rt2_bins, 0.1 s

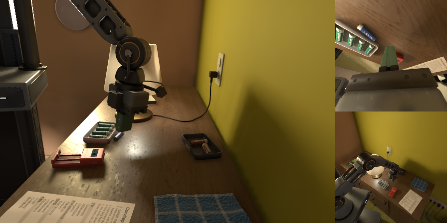R 328 436 67, -2 -14 -99, 87 48 -9, 0. Camera 851 362 299, -88 33 -34, 33 94 5

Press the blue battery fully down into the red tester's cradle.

0 123 129 127 131 125 104 146
